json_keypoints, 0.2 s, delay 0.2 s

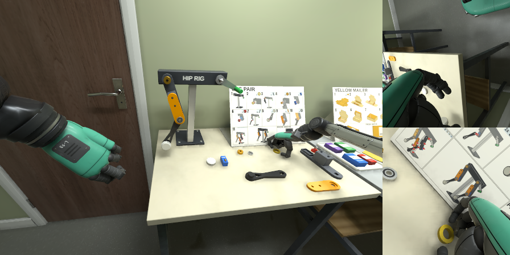R 669 -522 -4, 1 -1 -100, 97 23 1, 26, tips 16 18 106, 16 76 107, 6 43 74, -10 40 66, -22 39 59. L 494 142 161, 71 -1 -70, 47 75 47, 52, tips 15 -13 125, 24 -80 126, 6 -80 125, -10 -40 66, -21 -39 59. Base. Camera 212 -15 407, 86 -16 -48, -16 -99 4
{"right": {"points": [667.2, -520.4, 115.9, 646.0, -527.5, -4.2, 691.1, -516.6, -3.9], "thumb": [16.3, 18.1, 106.3], "index": [16.2, 75.6, 107.2], "middle": [6.2, 43.3, 74.0], "ring": [-9.8, 39.8, 66.1], "little": [-21.5, 38.9, 59.4]}, "left": {"points": [408.6, 142.9, 245.1, 511.0, 169.1, 177.8, 477.0, 114.9, 143.9], "thumb": [14.6, -13.0, 124.7], "index": [24.0, -80.4, 125.7], "middle": [6.3, -80.5, 125.1], "ring": [-9.8, -40.4, 65.5], "little": [-21.5, -39.4, 59.2]}, "base": [0.0, 0.0, 0.000]}

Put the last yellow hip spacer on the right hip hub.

{"right": {"points": [666.8, -520.3, 115.9, 647.4, -527.0, -4.2, 688.9, -517.0, -3.9], "thumb": [16.3, 21.6, 106.3], "index": [16.2, 72.2, 107.2], "middle": [6.2, 43.7, 73.3], "ring": [-9.9, 39.7, 66.0], "little": [-21.3, 38.8, 59.5]}, "left": {"points": [408.1, 142.9, 245.6, 510.6, 169.2, 178.4, 476.6, 115.0, 144.4], "thumb": [14.5, -13.1, 124.7], "index": [24.0, -80.8, 125.6], "ring": [-9.9, -40.4, 65.6], "little": [-21.2, -39.4, 58.9]}, "base": [0.0, -0.1, 0.000]}
